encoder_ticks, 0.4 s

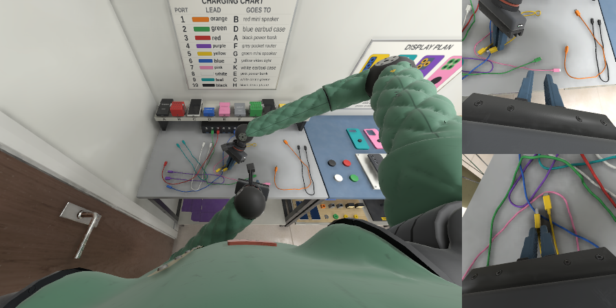R joints 84 39 -124 111 99 -39 -62, 566 -74 817, -25 40 -88, 84 54 1, 8. L joints 1 8 -62 136 -21 -95 31, 401 -151 945, 61 -28 -74, -41 -91 1, 21. Torso joints 800. Base. Head -9 54. Camera 132 -15 1549, 57 -9 -82, -16 -99 0
3009,2487,632,3316,3170,1602,1339,8,2061,2134,1342,3596,1813,972,2401,21,800,0,0,2048,1941,2666

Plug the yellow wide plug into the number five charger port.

3015,2490,635,3323,3171,1597,1343,0,2061,2134,1341,3596,1812,972,2401,21,800,0,0,2048,1942,2666
